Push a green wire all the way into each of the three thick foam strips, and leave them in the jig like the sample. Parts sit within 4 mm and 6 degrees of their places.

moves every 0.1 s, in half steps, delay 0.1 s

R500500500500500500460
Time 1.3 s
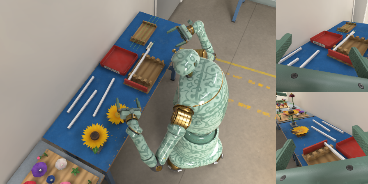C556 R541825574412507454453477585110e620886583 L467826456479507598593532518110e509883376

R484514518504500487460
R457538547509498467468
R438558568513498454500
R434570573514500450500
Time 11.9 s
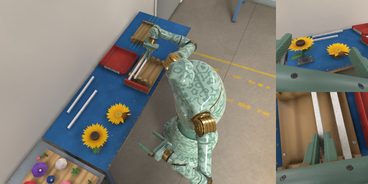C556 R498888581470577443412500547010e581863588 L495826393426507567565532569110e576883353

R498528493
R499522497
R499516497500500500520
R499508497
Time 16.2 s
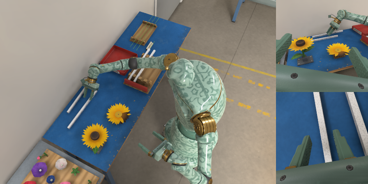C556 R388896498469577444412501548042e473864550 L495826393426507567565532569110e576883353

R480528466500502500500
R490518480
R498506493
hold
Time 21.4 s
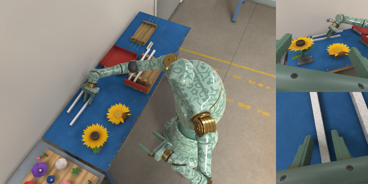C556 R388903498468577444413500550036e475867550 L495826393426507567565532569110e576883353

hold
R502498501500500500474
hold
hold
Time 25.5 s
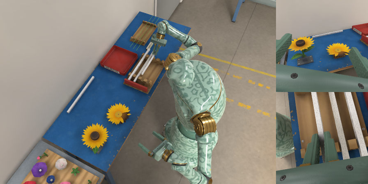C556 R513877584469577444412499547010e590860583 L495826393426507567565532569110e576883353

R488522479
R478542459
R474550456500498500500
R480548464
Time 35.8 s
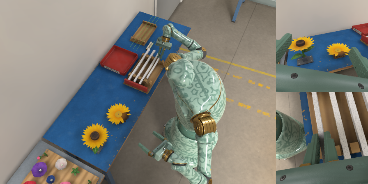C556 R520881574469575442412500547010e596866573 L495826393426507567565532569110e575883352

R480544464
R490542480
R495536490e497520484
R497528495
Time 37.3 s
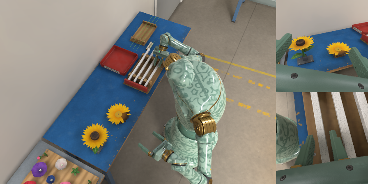C556 R516888569469575441411499546030e594871572 L494833393429513569568537563110e579882352

R443438500498476508500e429494576 L482624496453524497500
R418448494496468511500e403494584 L482622496453526497500
R401456487496464511500e382492583 L483622494454528500500
R392462475496466511500e373492572 L483622494456528500500
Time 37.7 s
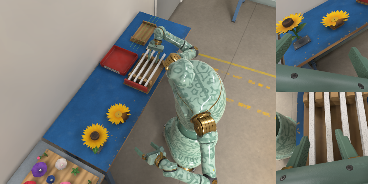C556 R503876569477572435404495528050e575869589 L490859393442538572578553535110e582877349

R394468463495472509500e373496553 L485612495460528501500
R396476451496480507500 L491570495474518502500
R399484442496486505500 L499524497489506501500
R402488434497492503500
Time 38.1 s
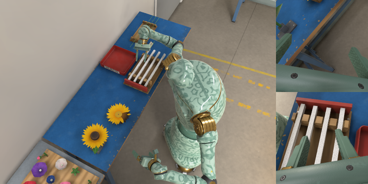C556 R481870561486570430401491510050e549867598 L487878391453554570580559510110e580874347

R402490428497496501500
R400490425498496499500
R401490423498496499500
R401490423497496501500e399442500
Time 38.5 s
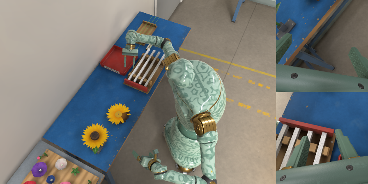C556 R460868546491569429400492505050e527860600 L487877392453554569581558509110e580874346

R407490423497496501500e408418499
R430494443e438410503
R457496463498500499500e462430500
R471500474e472460495
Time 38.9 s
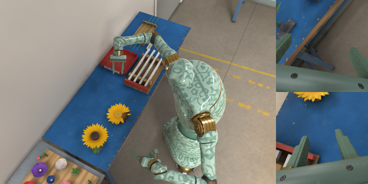C556 R444867533493570429400492502050e512843600 L487878391453554569581558510110e580874346

R471500480e474498489 L500498500
R471500478e465538478
R472500476e463550473
R463502465500498500500e448552460
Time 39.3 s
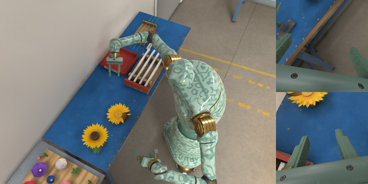C556 R438867528493569428400493502050e505847596 L487877391453554569581558510110e580874346

R447508443503498499500e426554438
R433514421503496497500
R434522411506496496500
R441530409508496496500
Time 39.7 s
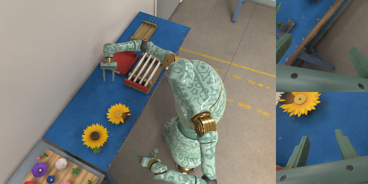C556 R427869515497570429400495500050e488856581 L487877391453554569581558510110e580874346

R448536407508498496500
R455544405508498496500
R463552402508498496500
R474546418508498496500
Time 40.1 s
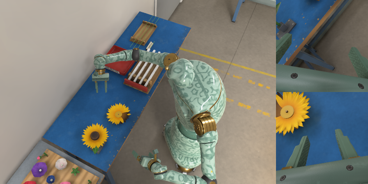C556 R416877496501575433400499497050e476858562 L487877391453554569581558510110e580874346

R489526456
R497508491502502501500
hold
hold
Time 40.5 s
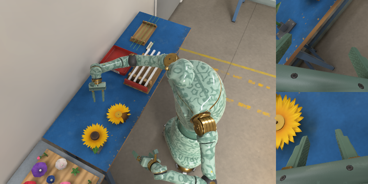C556 R414882488502577436400500496050e474858558 L487877392453554569581558510110e580874346

hold
hold
B499498499
B496495497
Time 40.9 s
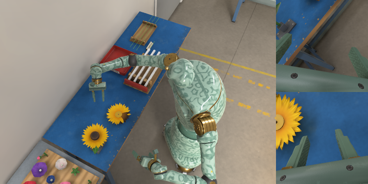C556 R414882488502577436400500497050e474858558 L487877392453554570581558510110e580874347

R502498501 B493490495
B490486492
B487481490
B485478487
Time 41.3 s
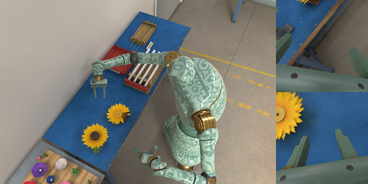C556 R416882498501577436400500499050e478858567 L487877400454554571581558508110e580874353

B482474486
B479470483
B476466482
B474463480
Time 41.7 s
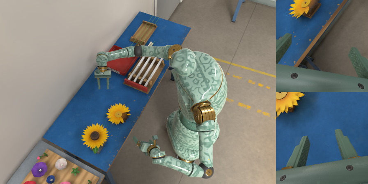C556 R422882520498577436400500504050e487858586 L488877419458554573581558504110e578874368

B472461478
B470458476
B468456475
B467453474
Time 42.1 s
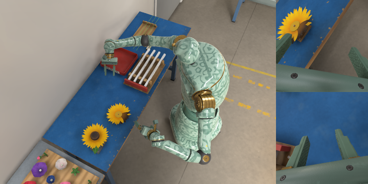C556 R432882552493577436401500510050e501858613 L491877447463554575581558498110e578874389

B465452473
B464450472
B463449472
B463448471
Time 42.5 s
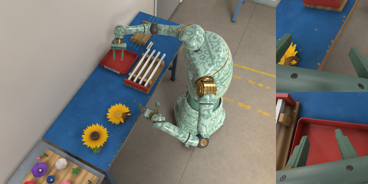C556 R447882588488577437402500518050e521858644 L497877479469554578581558492110e579874415

B463448471
B463448471
B463448471
B463449471
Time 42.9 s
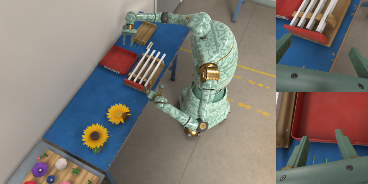C556 R466882625483577438404500527050e544858674 L506877512475554580580558485110e582874441

B464450472
B465451473
B466453474
B468455475
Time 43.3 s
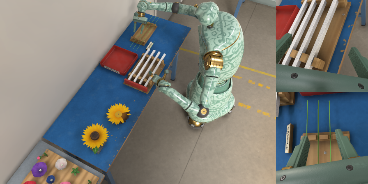C556 R486882659478577440406500534050e568858701 L518877543482554582578558479110e588874466

B470457476
B471460478
B473463479
B476466481
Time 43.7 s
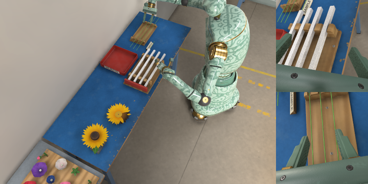C556 R505882685474577441409500540050e590858722 L529877567487554583577558474110e594874486

B479469483
B481473485
B484477487
B487481490
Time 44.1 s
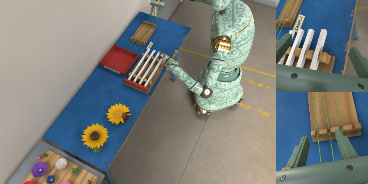C556 R519882702471577442410500545050e605858735 L538877583491554584575558470110e599874499

B490485492
B492489494
B495494496
hold
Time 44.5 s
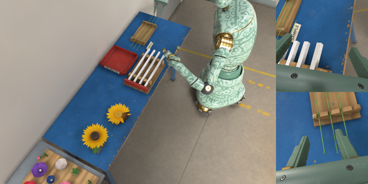C556 R525882709470577443411500546050e612858741 L542877590493554584575558469110e601874504

hold
hold
hold
R498522487500502500470
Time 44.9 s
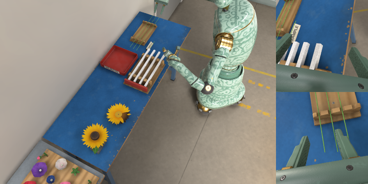C556 R525882709470577443411500546050e612858741 L541877590493554584575558469110e601874504

R492548472
R490560467500502500500
R490556472
R493550477499502502500
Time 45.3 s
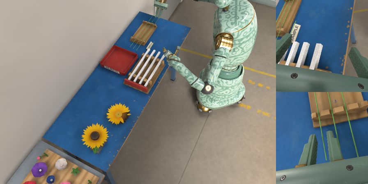C556 R523893703470577443412500547020e611864737 L541877590493554584575558469110e601874504

R493544483
R497528491
R499512497
hold
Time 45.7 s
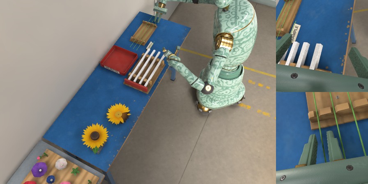C556 R522900701469576443412500548020e611867735 L541877590493554584575558469110e601874504

hold
R501498498500500500480
hold
R500500500
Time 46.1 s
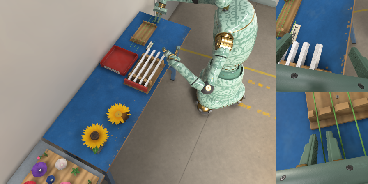C556 R522900701469576443412500548001e611867735 L541877590493554584575558469110e601874504

hold
R502500501
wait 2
R508470502
R520444504
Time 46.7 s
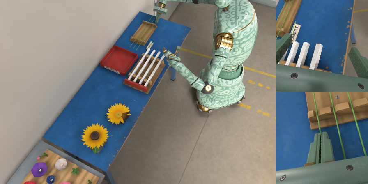C556 R522900701469576443412500548001e611867736 L541877590493554584575558469110e601874504

R539440502
R560458497
R583478491e565512534
R599490486e581518535
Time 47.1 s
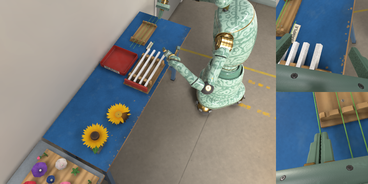C556 R531890701469576444412499548001e621866743 L541877590493554584575558469110e601874504

R608496485
R610498486
R611500484
R609502483
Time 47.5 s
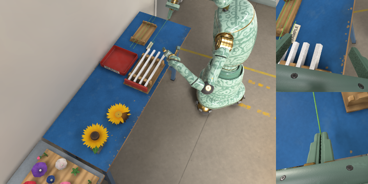C556 R553889698468576444412499548001e640866750 L541877590493554584575558469110e601874504

R606504484
R599510486
R584520488e581462516
R569530489e566468509
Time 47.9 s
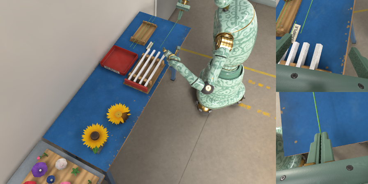C556 R574890695468576444412499548001e659859755 L541877590493554584575558469110e601874504

R547532486
R526528483
R510516489
hold
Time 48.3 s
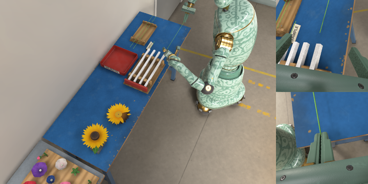C556 R583897692469576443412500548001e665858756 L541877590493554584575558469110e601874504

hold
hold
R498500493 L488504511496502488500
R494500485 L476508522492502474500
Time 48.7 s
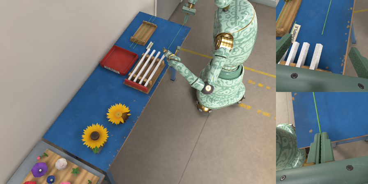C556 R583897692469576443412500548001e664858755 L541878590495555583576556468110e599874505

R492500485 L468510527489502469500
R494498487 L469510525488502471500
R494498485 L469508525488502473500
R494498487 L469510525486502472500
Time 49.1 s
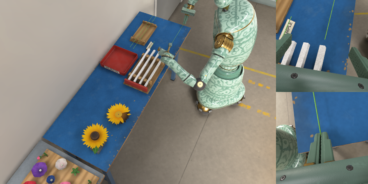C556 R581897688469576443412500548001e661862754 L534880596509561579586535463110e585872513

L469510524483500474500
L469510524483500475500
L469508524482498477500
L469508524483498482500
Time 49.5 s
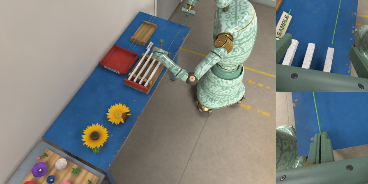C556 R580897688469576443412500548001e661863754 L527882601522567571591513460110e573867523

L480504515489500488500
L494500504495500496500
hold
hold
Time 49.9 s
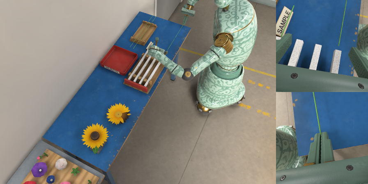C556 R580897688469576443412500548001e661863754 L524882603525570567591506460110e569865527

L502500501
hold
R501498503 L508498494504500506500
R504496508 L522492484512500514500
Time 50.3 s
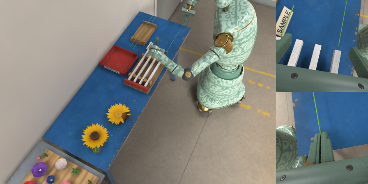C556 R580897688469576443412500548001e661863754 L525883603524569568591508460110e570865526

R503494509 L533488477517500520500
R503496505 L537486476518502523500
L537488476517502525500e557524455
L535488476517500526500
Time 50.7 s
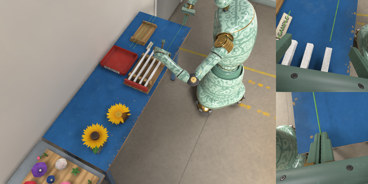C556 R581896689469576443412500548001e662861754 L532880598513564576588528461110e581870516

R503498499502500501500 L536488474514498528500
L536488474514498528500
L536488474512500527500
R500500500 L536488474512498529500
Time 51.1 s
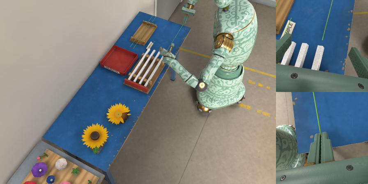C556 R581896689469576444412499548001e662861755 L539878592500558582580549466110e594872507

L530490480507498523500
L516496490504500512500
hold
hold
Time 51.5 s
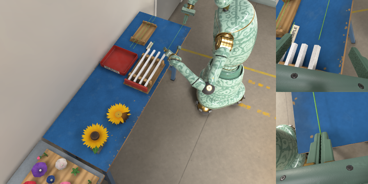C556 R581896689469577444412499548001e662861754 L543877590493554584575559468110e602872503

hold
R499504497 L488502511496502488500
R496510494 L472508522492502474500
R495508496 L464512526489502469500
